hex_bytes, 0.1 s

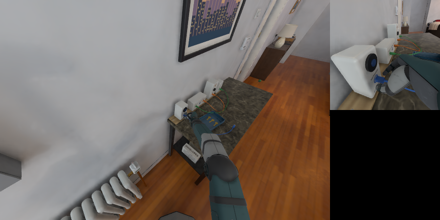R 182 699 626, -49 68 54, 75 1 67, 18, tips 15 24 124, 15 70 125, 6 43 72. Base. Head 75 45. Camera 769, 0 71 71, 100 0 0

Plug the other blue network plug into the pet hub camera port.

7EC7E77787FE7EB7DECB8800800800800800800800800800800800800800800
